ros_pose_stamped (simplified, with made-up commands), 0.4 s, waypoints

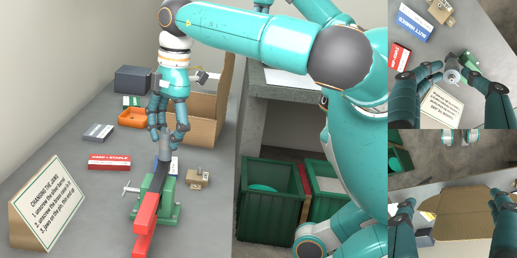R 364 -76 280, 0 0 -100, 0 100 0, 126, tips 0 -75 146, 12 74 147, -12 74 147. L 473 408 139, 1 0 -100, -75 66 -1, 31, tips 0 25 146, 12 -24 146, -12 -24 147. Base. Camera 261 1222 480, 18 -92 -35, -97 -23 10
right_pose: {position: {x: 0.3640, y: -0.0756, z: 0.2797}, orientation: {x: 0.001, y: 1.000, z: 0.001, w: 0.000}}
right_gripper: {position: 0.1261}
right_thumb: {thumb_x: 0.0000, thumb_y: -0.0749, thumb_z: 0.1456}
right_index: {index_x: 0.0115, index_y: 0.0736, index_z: 0.1467}
right_middle: {middle_x: -0.0115, middle_y: 0.0736, middle_z: 0.1467}
left_pose: {position: {x: 0.4728, y: 0.4084, z: 0.1388}, orientation: {x: -0.410, y: 0.912, z: -0.003, w: 0.001}}
left_gripper: {position: 0.0314}
left_thumb: {thumb_x: 0.0000, thumb_y: 0.0246, thumb_z: 0.1456}
left_index: {index_x: 0.0115, index_y: -0.0241, index_z: 0.1463}
left_middle: {middle_x: -0.0115, middle_y: -0.0236, middle_z: 0.1466}
base: {forward: 0.0000, left: 0.0000, turn_left: 0.000}

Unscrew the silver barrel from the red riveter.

right_pose: {position: {x: 0.3643, y: -0.0758, z: 0.2793}, orientation: {x: 0.001, y: 1.000, z: 0.000, w: 0.000}}
left_pose: {position: {x: 0.4744, y: 0.4092, z: 0.1385}, orientation: {x: 0.009, y: 1.000, z: -0.002, w: 0.004}}
left_gripper: {position: 0.0317}
left_thumb: {thumb_x: 0.0000, thumb_y: 0.0242, thumb_z: 0.1457}
left_index: {index_x: 0.0115, index_y: -0.0243, index_z: 0.1464}
left_middle: {middle_x: -0.0115, middle_y: -0.0241, middle_z: 0.1459}
